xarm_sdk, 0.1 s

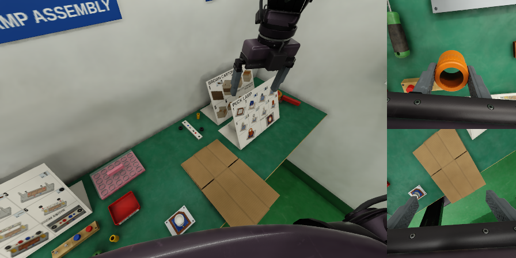R 445 -235 528, 0 0 -100, 0 -100 0, 110. L 123 469 121, 0 0 -100, -33 94 0, 48. Base. Camera 127 -12 780, 62 -10 -78, -16 -99 0
right.set_servo_cartesian([444.6, -234.9, 527.8, 180.0, 0.1, 0.0])
right.set_gripper_position(850)
left.set_servo_cartesian([123.3, 469.1, 121.3, 179.8, 0.0, -160.9])
left.set_gripper_position(369)
base.move(0.0, 0.0, 0.0)

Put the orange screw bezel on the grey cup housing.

right.set_servo_cartesian([445.5, -233.9, 527.7, 180.0, 0.1, 0.0])
left.set_servo_cartesian([125.0, 467.8, 124.6, 179.8, 0.1, -160.3])
left.set_gripper_position(317)
base.move(0.0, -0.3, 0.0)
